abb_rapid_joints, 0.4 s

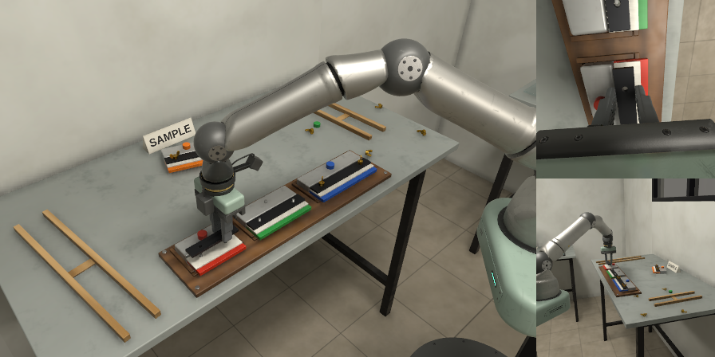R joints 4 58 27 62 -25 65 152, 701 112 68, 0 0 -100, -77 64 0, 25. Torso joints 535. Camera 481 813 768, 13 -78 -61, -99 -17 0
MoveAbsJ [3.8,57.5,27.1,62.5,-24.8,65.1,152.3], vmax, fine, tool0;
g_MoveTo 25.3;
Set_torso [535.0];

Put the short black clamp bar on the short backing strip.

MoveAbsJ [3.6,58.4,26.6,62.8,-24.9,63.8,152.5], vmax, fine, tool0;
g_MoveTo 0.0;
